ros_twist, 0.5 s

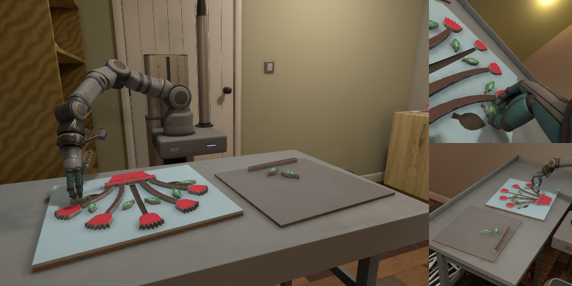R 487 -354 46, 0 0 -100, 100 -4 0, 22, tips 12 22 105, 18 57 105, 4 57 105. Base. Camera 1211 -233 329, -92 32 -24, 33 94 -2

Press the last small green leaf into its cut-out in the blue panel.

twist: {linear: {x: -0.015, y: 0.001, z: -0.023}, angular: {x: 0.00, y: 0.00, z: 0.00}}
gripper: {position: 0.023}
thumb: {thumb_x: 0.000, thumb_y: 0.000, thumb_z: 0.000}
index: {index_x: 0.000, index_y: 0.000, index_z: 0.000}
middle: {middle_x: 0.000, middle_y: 0.000, middle_z: 0.000}
cmd_vel: {linear: {x: 0.000, y: 0.000}, angular: {z: 0.000}}
